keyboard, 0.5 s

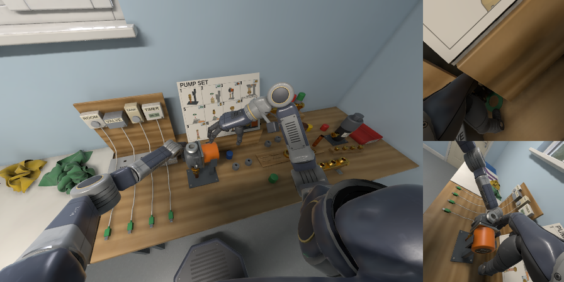R 50 400 349, -14 99 1, -99 -14 5, 90, tips 15 -5 124, 23 99 126, 6 100 125, -10 40 66, -21 39 60. L -157 713 504, 7 100 -1, 4 -1 -100, 24, tips 17 -20 106, 16 -73 107, 6 -44 67, -10 -42 59, -21 -41 53. Base. Head -14 49. Camera 709, 0 75 66, 100 0 0

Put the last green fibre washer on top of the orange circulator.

L> r12 k1 x4
